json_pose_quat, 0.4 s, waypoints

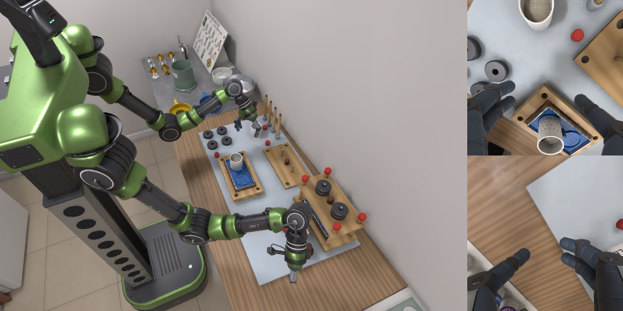R 496 -531 131, 1 0 -100, 46 89 1, 40, tips 0 -29 146, 12 28 146, -12 29 147. L 627 107 153, -1 0 -100, 55 -84 -1, 79, tips 0 49 145, 12 -48 146, -12 -48 147. Base. Camera 230 -763 1085, 22 61 -76, 92 -38 -4
{"right": {"position": [0.496, -0.531, 0.131], "rotation": [0.003, 0.238, 0.971, 0.003], "gripper": 0.040, "thumb": [0.000, -0.029, 0.146], "index": [0.012, 0.028, 0.146], "middle": [-0.012, 0.029, 0.147]}, "left": {"position": [0.627, 0.107, 0.153], "rotation": [0.003, -0.958, -0.287, 0.004], "gripper": 0.079, "thumb": [0.000, 0.049, 0.145], "index": [0.012, -0.048, 0.146], "middle": [-0.012, -0.048, 0.147]}, "base": [0.000, 0.000, 0.000]}

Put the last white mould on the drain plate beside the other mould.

{"right": {"thumb": [0.000, -0.029, 0.145], "index": [0.012, 0.027, 0.146], "middle": [-0.012, 0.028, 0.147]}, "left": {"position": [0.722, 0.201, 0.100], "rotation": [0.001, -0.932, -0.363, -0.003], "index": [0.012, -0.048, 0.147]}}
